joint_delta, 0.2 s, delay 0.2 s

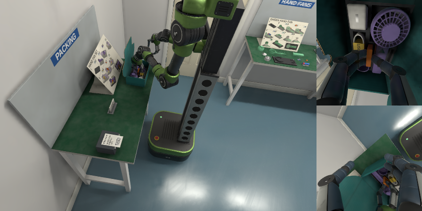R joints 7 -40 138 -33 -47 -141, 329 -318 173, 27 -18 -95, -77 54 -32, 70, tips 0 -44 146, 12 43 147, -12 43 147. L joints -50 6 90 -24 -67 -121, 406 -137 66, -7 -18 -98, 100 3 -8, 6, tips 0 11 144, 12 -12 146, -12 -11 146. Torso joints 722. Base. Camera 109 1027 1083, 5 -63 -78, -98 -17 8

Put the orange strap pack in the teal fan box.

R501500500500500499499t500500500i500501500m500500500 L488515477475479500494t500485493i500513494m500514494 B500500500
